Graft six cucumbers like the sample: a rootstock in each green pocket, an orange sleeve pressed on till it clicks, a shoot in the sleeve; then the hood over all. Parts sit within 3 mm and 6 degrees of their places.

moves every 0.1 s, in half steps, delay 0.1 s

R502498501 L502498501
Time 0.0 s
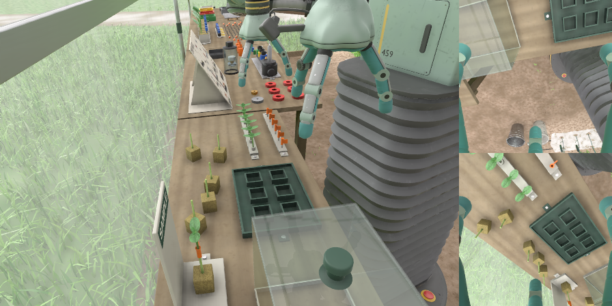C532 R514564459500600500540500408142t500418647i571541647m429541647e508524526 L532547361500600500460500592142t500582647i571459647m429459647e593504330

B502504495
B507514483
B515527466
L502502490 B523538451
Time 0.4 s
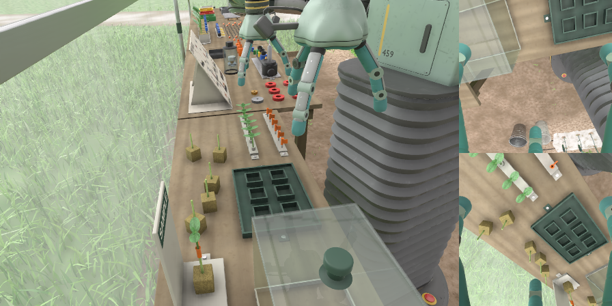C532 R514564460500600500538500408142t500418647i571541647m429541647e509524526 L530547362500600500462500592142t500582647i571459647m429459647e591504328

B528547441
B531551436
B531551435
B528547440
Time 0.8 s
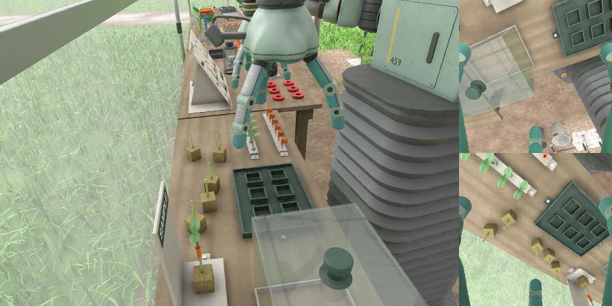C532 R512564455500600500523500403142t500418647i571541647m429541647e518524522 L512547356500600500477500597142t500582647i571459647m429459647e567504315

B523539450
B516528464
B509515481
hold
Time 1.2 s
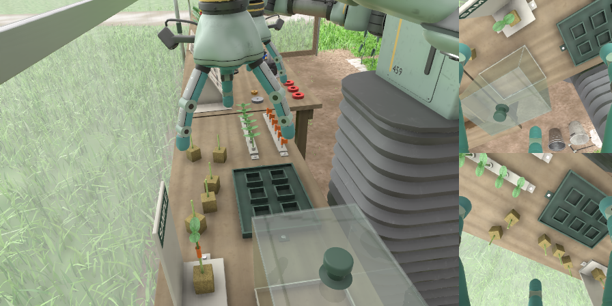C532 R510564453500600500508500400142t500418647i571541647m429541647e527524520 L495548354500600500492500600142t500582647i571459647m429459647e544504306

hold
hold
hold
hold
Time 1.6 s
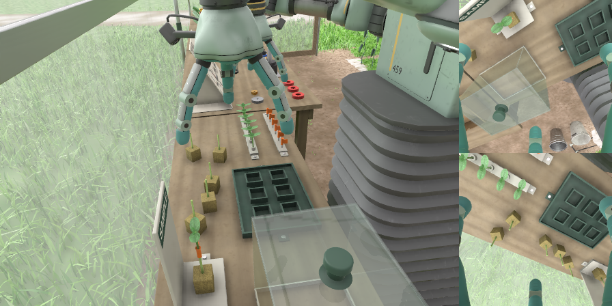C532 R511564454500600500507500400142t500418647i571541647m429541647e528524519 L495547356500600500493500600142t500582647i571459647m429459647e542503305

hold
hold
hold
hold
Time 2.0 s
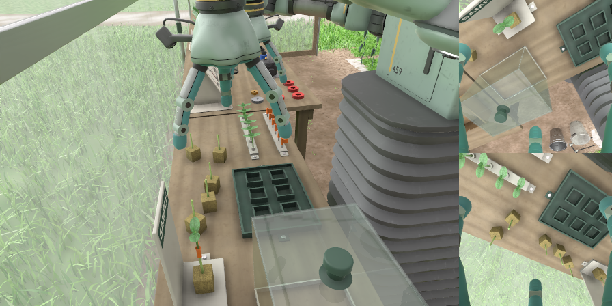C532 R510564453500600500507500400142t500418647i571541647m429541647e527524519 L494547355500600500493500600142t500582647i571459647m429459647e542504305

hold
R502498500 L502498500e503484506
Le509468509
Le513456511
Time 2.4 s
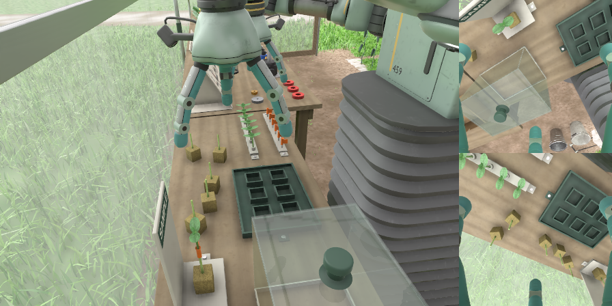C532 R510564454500600500507500400142t500418647i571541647m429541647e527524519 L494547355500600500493500600142t500582647i571459647m429459647e542503305

Le515454513
Le515454515
Le515454517
Le512456519
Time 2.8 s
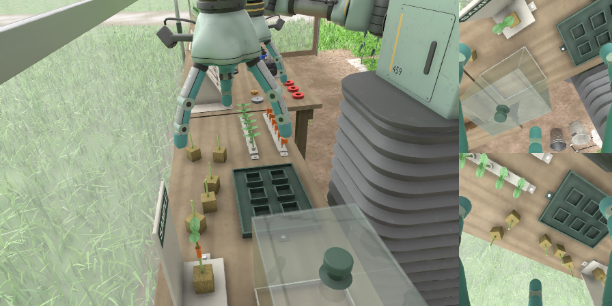C532 R510564454500600500507500400142t500418647i571541647m429541647e527524519 L494547355500600500493500600142t500582647i571459647m429459647e546494307

hold
hold
hold
hold
R507496513500484500500t500506500i495497500m505497500 L501504484500490500500t500494500i495503500m505503500
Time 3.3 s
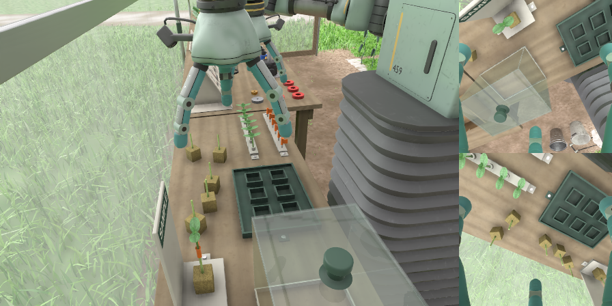C532 R510564454500600500507500400142t500418647i571541647m429541647e527524519 L494547355500600500493500600142t500582647i571459647m429459647e548489309

R512494527500468500500t500512500i490494500m510494500 L499510466500478500500t500488500i489506500m511506500
R515494537500458500500i490494500m510494500 L495520439500470500500t500488500i490506500m510506500
R513494539500456500500t500509499i491495499m509495499 L491528421500468500500t500491500i491505500m509505500
R513494539500456500500t500506500i491495500m509495500 L486536402500470500500t500494500i491506500m509506500
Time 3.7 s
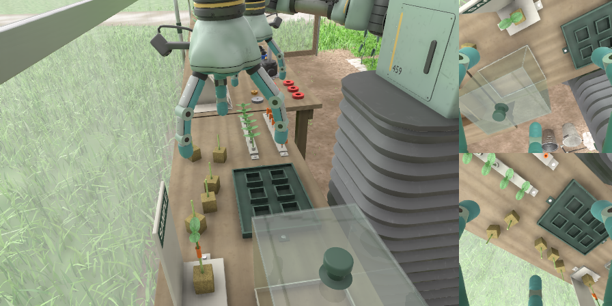C532 R511563458500600500523500403127t500428647i562536647m438536647e530523522 L494549350500600500482500598127t500572647i562464647m438464647e549490306

R513494537500454500500t500506500i490495500m510495500 L483540390500470500500t500495500i490506500m510506500
R515494537500454500500t500506500i490494500m510494500 L484540384500470500500t500495500i490506500m510506500
R515494539500456500500t500507500i490494500m510494500 L485540386500470502500t500493500i490505500m510505500
R515494541500456500500t500507500i490494500m510494500 L485540386498470502500t500493500i490505500m510505500
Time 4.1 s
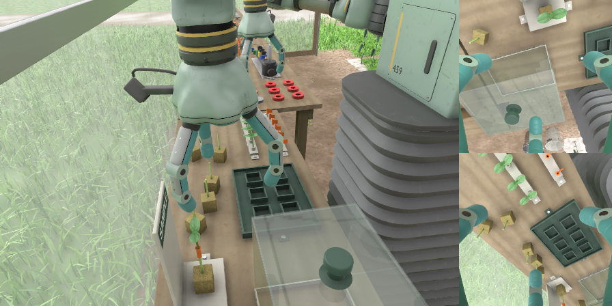C532 R513563465500600500550500413106t500436647i551530647m449530647e536521529 L490556331500600501463500593106t500564647i551471647m449471647e553496297

R515494541500456500500t500508500i490494500m510494500 L485540388498470500500t500492500i490506500m510506500
R515494539500456500500t500508500i490494500m510494500 L485542388498470500500t500492500i490506500m510506500
R515494539500456502500t500509500i490494500m510494500 L485550392500470500500t500491500i490506500m510506500
R513494539500456502500t500509500i490495500m510495500 L486564404500470502500t500491500i490506500m510506500
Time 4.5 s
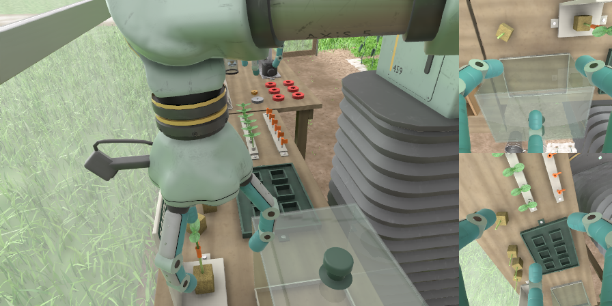C532 R516562472501600500572500431082t500445647i540523647m460523647e543520535 L487564310500600500446500584083t500555647i540477647m460477647e556503292

R515494539500454500500t500509500i495497500m505497500 L489582419500470502500t500491500i495503500m505503500
R515494539500454500500t500512500i496498500m504498500 L493596439498470502500t500489500i496502500m504502500
R515494541500456500500t500508500i499499500m501499500 L496606455498470500500t500488500
R515494541500456500500t500505499i491494498m509494498 L498606474500470500500t500495499i491505498m509505498
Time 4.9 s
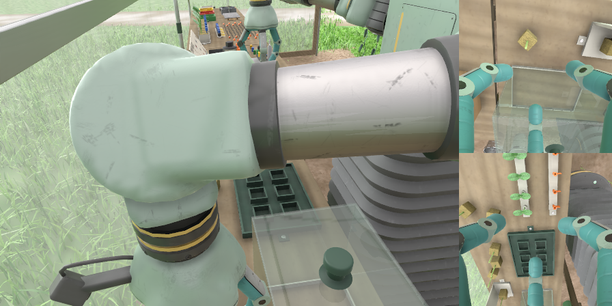C532 R517561478500600500587500451064t500455647i532519647m468519647e549519540 L485577295500600501432500574064t500546647i532482647m468482647e556512288

R515496541502456500500t500503500i499499500m501499500 L499600486500470500500t500497500i499501500m501501500
R515496541502456500500t500506499i494496498m506496498 L501578494500470502500t500498500
R513494539500456500500t500503500i503502500m497502500 L502556498498472502500t500497500e488530505
R513494539500454500500 L502530500500480502500i502499500m498499500e492516505
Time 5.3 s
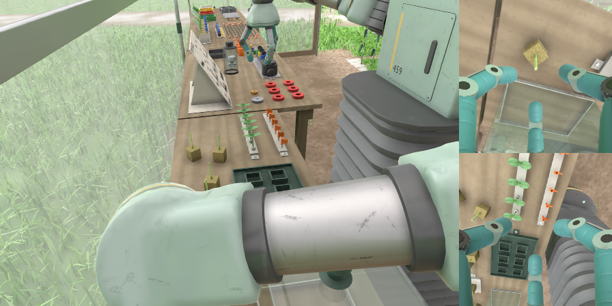C532 R520561486500600500597500478051t500462646i527516646m473516646e556519545 L484596290501600500419500559052t500538647i528484646m472484646e553523288

R513494535500458500500 Le491502507
R510496525500470500500
Ri501501501m499501501
hold
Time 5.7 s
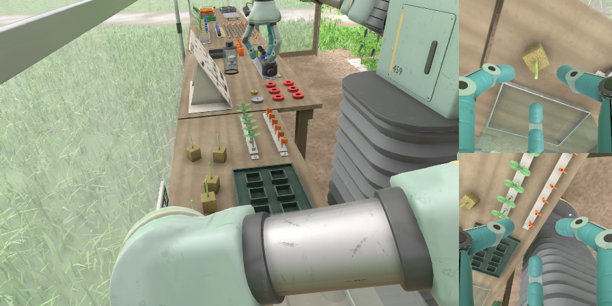C532 R522560493500600500600500507053t500465646i530517646m470517646e562519548 L484602289500600500413499550054t500535647i530483647m470483647e553524288

hold
hold
hold
hold
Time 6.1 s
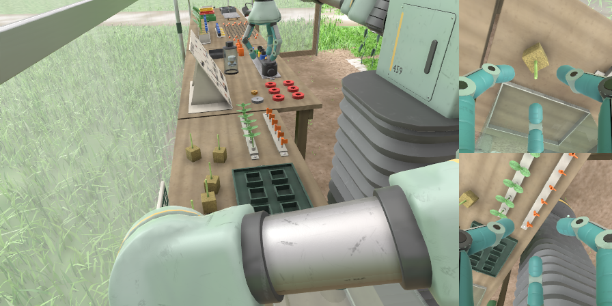C532 R522560493500600500600500509055t500465646i530518647m470518647e563519548 L484602289500600500413500550054t500535647i530483647m470483647e553524288

R504496500 L506494501
R506494501 L506494501
L506494501
hold
hold
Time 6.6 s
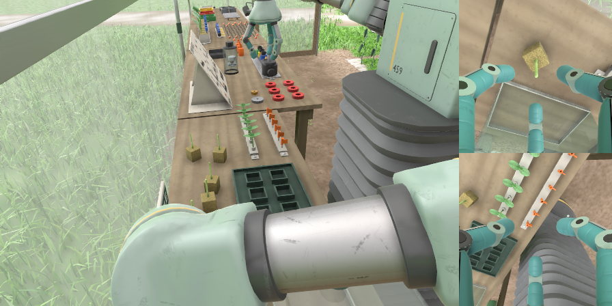C532 R522560494500600500600500509054t500465646i530518647m470518647e563519548 L484602290500600500413500550054t500535647i530483647m470483647e553524287

hold
L502510500
L502528502
L500550502500502500500
L500566502
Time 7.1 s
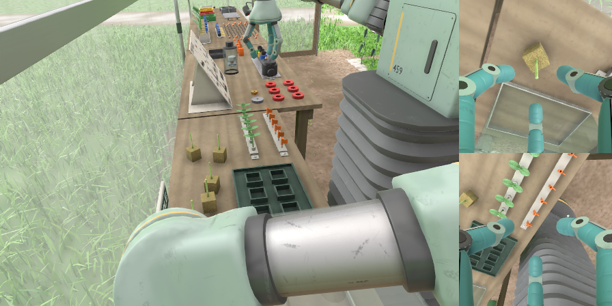C532 R522560494500600500600500509054t500465646i530518647m470518647e563519548 L484604290500600500413500550054t500535647i530483647m470483647e553525288

L500576502
L500576502
L502562500
L504546500
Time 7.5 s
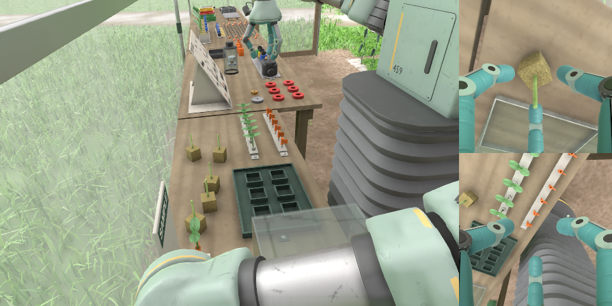C532 R522560494500600500600500509054t500465646i530518647m470518647e563519548 L484617290500600500414500551054t500535647i530483647m470483647e550533289

L504524500
hold
R502498500
hold
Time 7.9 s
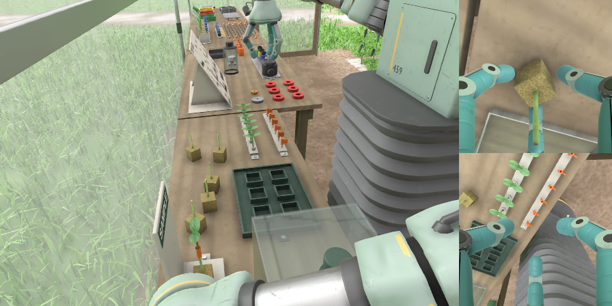C532 R522560493500600500600500509054t500465646i530518647m470518647e563519548 L484624290500600500414500551054t500535647i530483647m470483647e550536290

hold
Lt500492500i493504500m507504500
Lt500488500i489506500m511506500
Lt500491500i492504500m508504500
Lt500497499i495503498m505503498
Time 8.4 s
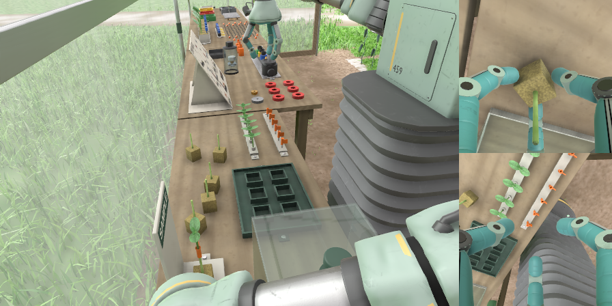C532 R522560493500600500600500509054t500465646i530518647m470518647e563519548 L484624290500600500414500551040t500527647i525486647m475486647e550536290

Lt500497498i492504496m508504496
hold
Lt500496498
Li493502498m507502498
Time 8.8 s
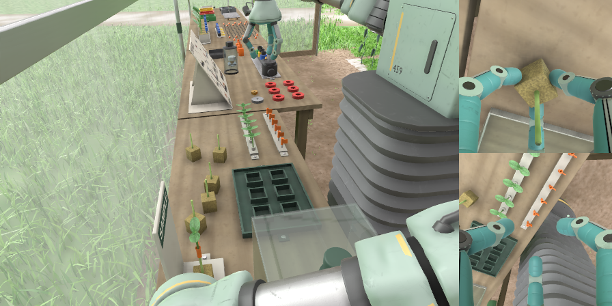C532 R522560493500600500600500509054t500465646i530518647m470518647e563519548 L484624290500600500414500551037t500526646i524488646m476488646e550536290

hold
hold
L502478500
L502458502t500497499
